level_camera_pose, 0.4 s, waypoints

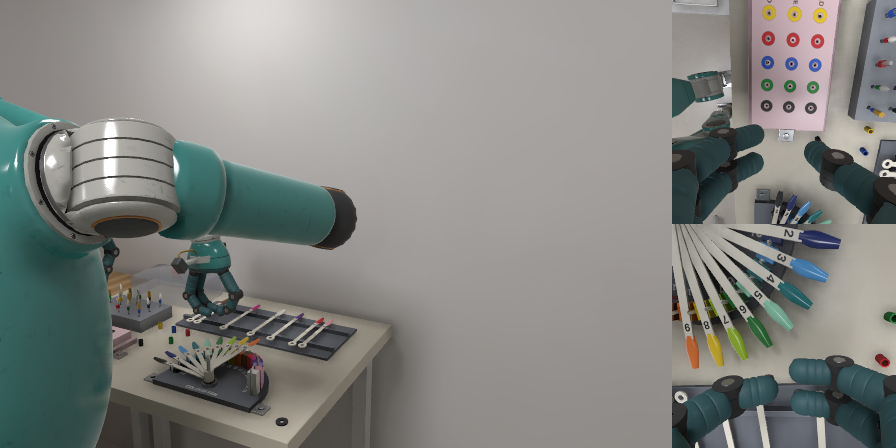R -220 408 942, 12 99 -8, -88 14 46, 7, tips 0 -12 129, 12 11 130, -12 11 130. L -439 331 916, -1 100 1, 42 0 91, 29, tips 0 24 146, 12 -22 147, -12 -22 147. Base. Camera 474, 0 23 97, 100 -1 0
R445602486512599492412514546007t500500500i500500500m500500500 L390583479499600501542500591029t500500500i500500500m500500500 B500500500

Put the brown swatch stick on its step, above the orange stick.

R431607518516598491411519542007t500500501 Lt500501499
